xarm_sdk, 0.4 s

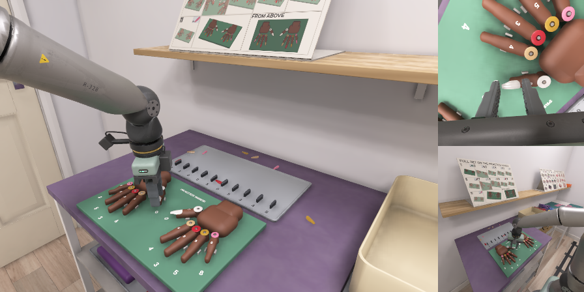R 422 63 44, 5 2 -100, 75 66 5, 31. Base. Camera 125 -398 414, 68 60 -42, 65 -76 -2
arm.set_servo_cartesian([422.1, 62.7, 43.8, 177.0, 1.0, 131.5])
arm.set_gripper_position(238)
base.move(0.0, 0.0, 0.0)

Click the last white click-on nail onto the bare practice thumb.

arm.set_servo_cartesian([414.1, 54.5, 44.3, 177.0, 1.0, 131.5])
